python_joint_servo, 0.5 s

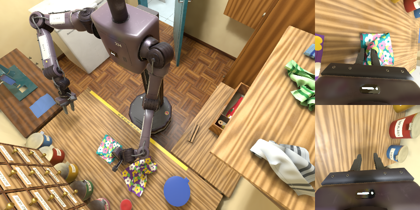R joints 84 64 -113 112 -35 -25 33, 516 -235 971, 49 14 -86, 87 1 50, 36. L joints 22 0 30 61 -70 -59 33, 574 188 868, 32 -55 -77, -20 -83 52, 19. Torso joints 860. Base. Camera 471 504 1879, -32 -26 -91, -57 82 -4
right.servo_j([1.472, 1.124, -1.967, 1.950, -0.605, -0.443, 0.568])
right.gripper.move(0.036)
left.servo_j([0.383, -0.005, 0.529, 1.066, -1.229, -1.038, 0.583])
left.gripper.move(0.019)
torso.move(0.860)
base.move(0.000, 0.000, 0.000)

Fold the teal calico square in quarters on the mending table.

right.servo_j([1.472, 1.125, -1.968, 1.951, -0.604, -0.443, 0.567])
left.servo_j([0.325, -0.028, 0.485, 1.277, -1.231, -1.144, 0.684])
left.gripper.move(0.026)
